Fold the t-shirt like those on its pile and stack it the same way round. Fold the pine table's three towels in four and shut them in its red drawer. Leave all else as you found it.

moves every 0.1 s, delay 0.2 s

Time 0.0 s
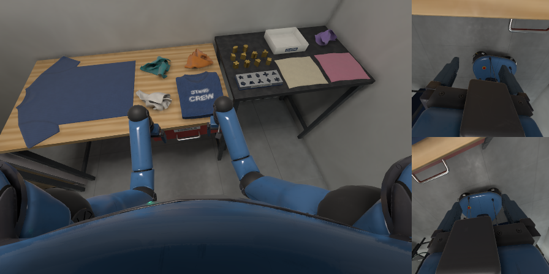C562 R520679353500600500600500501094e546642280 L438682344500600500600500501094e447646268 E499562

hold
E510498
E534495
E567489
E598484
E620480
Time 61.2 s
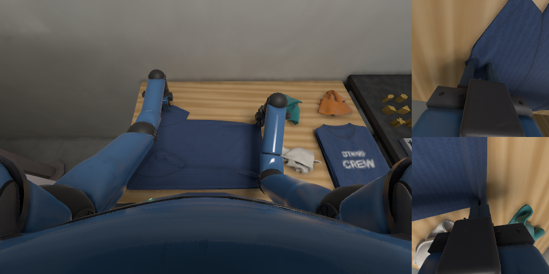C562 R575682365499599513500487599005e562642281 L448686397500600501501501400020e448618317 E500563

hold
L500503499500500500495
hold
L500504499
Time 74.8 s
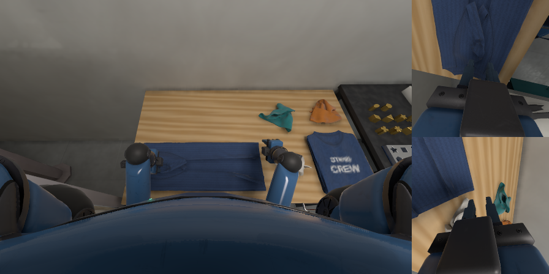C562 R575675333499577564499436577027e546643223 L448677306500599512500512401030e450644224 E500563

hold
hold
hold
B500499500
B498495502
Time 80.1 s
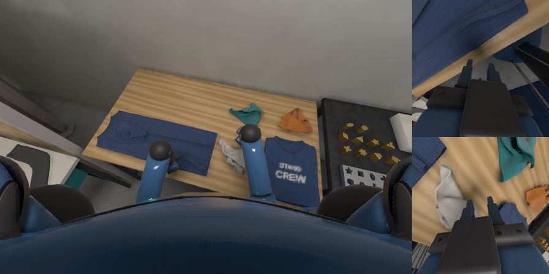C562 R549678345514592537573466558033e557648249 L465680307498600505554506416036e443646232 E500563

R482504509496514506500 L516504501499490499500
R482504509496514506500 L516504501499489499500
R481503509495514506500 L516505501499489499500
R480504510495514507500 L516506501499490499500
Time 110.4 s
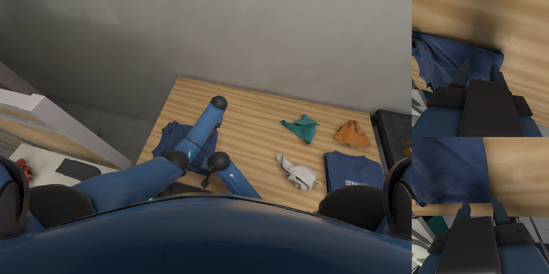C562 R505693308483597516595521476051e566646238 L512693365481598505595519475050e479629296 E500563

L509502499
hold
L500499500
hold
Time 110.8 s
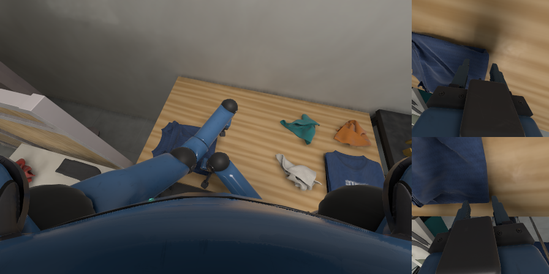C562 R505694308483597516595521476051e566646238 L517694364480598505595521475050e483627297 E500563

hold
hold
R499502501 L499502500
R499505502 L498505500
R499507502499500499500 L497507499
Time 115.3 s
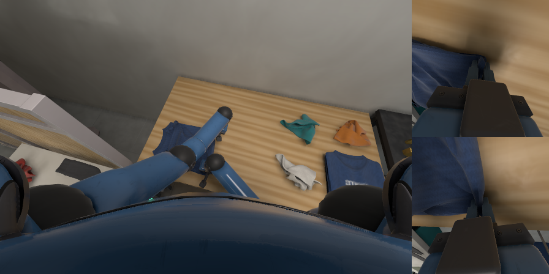C562 R504708311485598513595518476014e564647242 L515707365483598506595518475013e482626299 E500563

L498505499499500500494
L499505499499500500495
L499505499499500500495
L499505499499500500495
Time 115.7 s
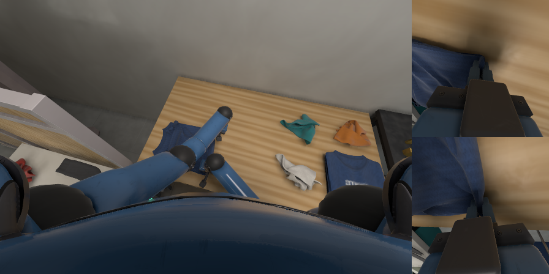C562 R504708310485598513595518476015e564647242 L515707365483598505595518475010e482626299 E500563

R500504500500500500495 L499504499
R500504500500500500495
R501503500499500499495
hold
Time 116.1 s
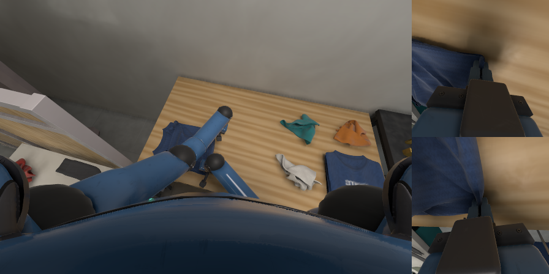C562 R504707310485598514595518476010e564647241 L515707365483598505595518475008e482626299 E500563

hold
hold
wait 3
R501502500 L500503499
R501496500e500492500 L500497499e500492500
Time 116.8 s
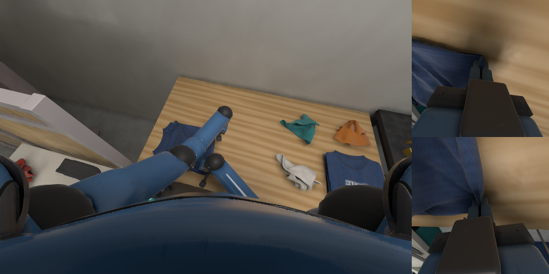C562 R504707310485598513595518476009e564647242 L515707364483598505595518475008e482626299 E500563

R500488500e500483500 L500488499e500483500
R500480500e500479500 L500480500e500479499
R500474500e500479500 L500474500e499481498
R500476500e500480500 L500476499e499481498
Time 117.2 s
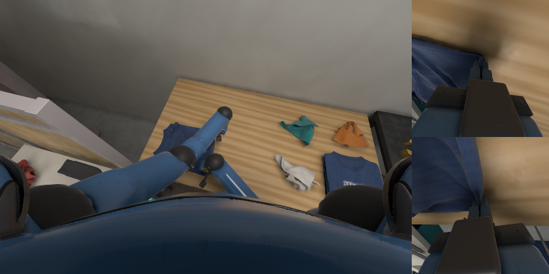C562 R504707310486598513595517476008e564647241 L515708364483598504595518475008e482626298 E500563

R500480499e500480500 L500479499e500480499
R500481500e501480499 L500480500e500480500
R500481500e500480499 L500481501e500480500
R500482500e500480499 L500482501e500480500
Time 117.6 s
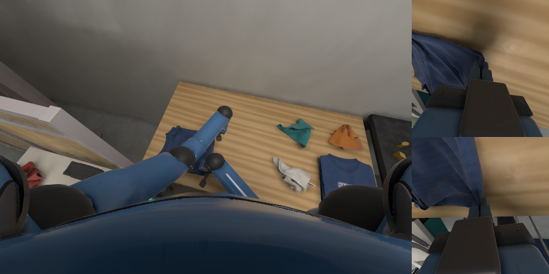C562 R504706310486598513595517476008e564647241 L515706364483598504595518475008e482627298 E500563

R500486500e500480500 L500485500e501479501
R500493500e500486500 Le501485502
hold
L500500500
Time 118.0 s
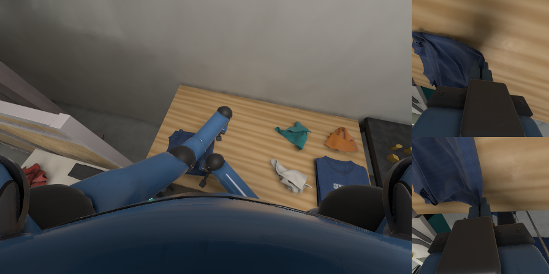C562 R504709310486598512595517476008e564647241 L515709364483598504595518475008e482626298 E500563

hold
R500499500
hold
hold
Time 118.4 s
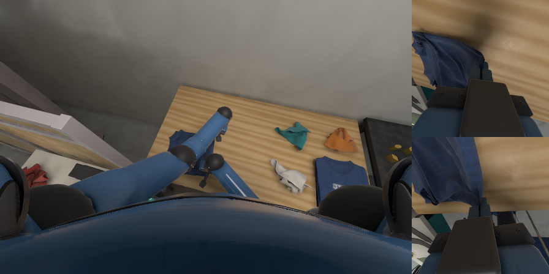C562 R504708310486598512595517476008e563647241 L515708364483598504595518475008e482626298 E500563

R501496499501499500500 L500496500501499500500
R502491500502498500500 L500491501503499499500
R503485500503498499500 L501485502504498499500
R504480500504498498500 L500480502505497498500
R504476502505497498500 L499475503507497497500
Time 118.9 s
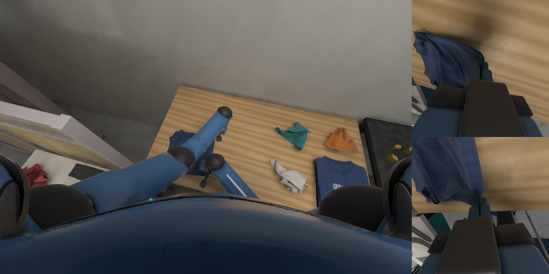C562 R504706310486598514596517478008e565647240 L515706364484598507596517477008e480629295 E500563

R505473503506496497500 L498473504508496497500
R506471503507495497500 L498472505508496498500
R507472503506495498500 L497472505508496498500
R507473504506496498500 L496473505509496497500
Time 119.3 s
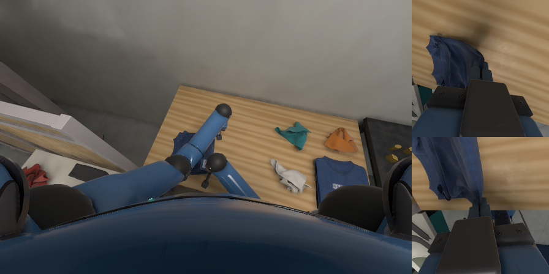C562 R507694311488597522598515484008e567646238 L515694366487598517598515484008e477634290 E500563

R507473506506496497500 L496473506509495497500
R507473506506496497500 L495473507508495497500
R507474506507496497500 L495475506508496497500
R508475506507493495500 L494475506508493496500
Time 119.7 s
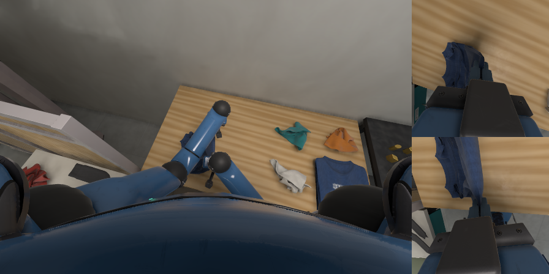C562 R510682313490595530599513492008e567646238 L513682368490595529599512492008e474636286 E500563

R509475507506490493500 L493475507507490494500
R511475510506490493500 L491475508506489493500
R512475512506489493500 L489475509506489493500
R512475514506489492500 L488475510506489493500
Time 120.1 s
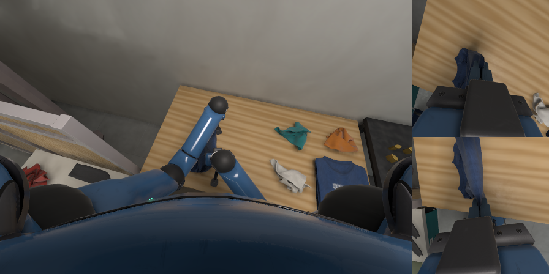C562 R514671316493592538600505505008e566646238 L510671371494592538600505505008e471638284 E500563

R513475515506489492500 L487476510506489493500
R513476516507489493500 L485476511507488493500
R513477517507489493500 L485477510507488493500
R512478517506489492500 L485478509506489493500
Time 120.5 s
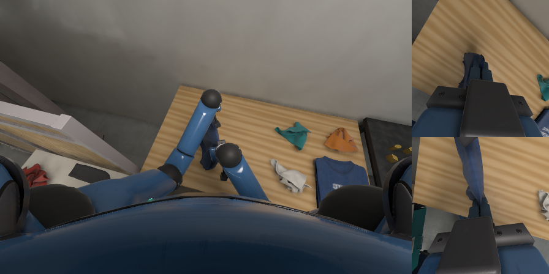C562 R520658324496588547597491524008e563647240 L504658376497588547597491524008e469638285 E500563

R510478518506489492500 L485479508506489493500
R508479520507489492500 L485480508506489493500
R507481520506489492500 L486481507506489493500
R507482519505489491500 L488483505505488492500
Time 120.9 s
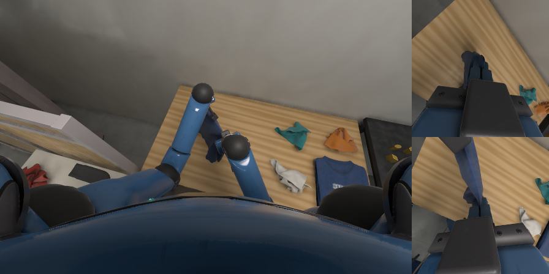C562 R524650331497585553590479538008e559647245 L498650379498585553590479537008e467638286 E500563

R506482519504488490500 L488484503503487490500
R505483520502488490500 L489484502502487490500
R505484521502488490500 L489484503502488490500
R505485522503488489500 L489485503503488489500
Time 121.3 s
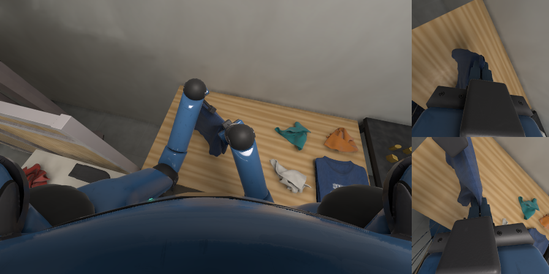C562 R527642340499581558578465552008e554647254 L492642381499582558578464552008e465638287 E500563

R505485523503488489500 L490485502503487489500
R504485524502488490500 L490485502502487490500
R504485524502488490500 L490485502502488490500
R504486525502487490500 L490486501502488490500
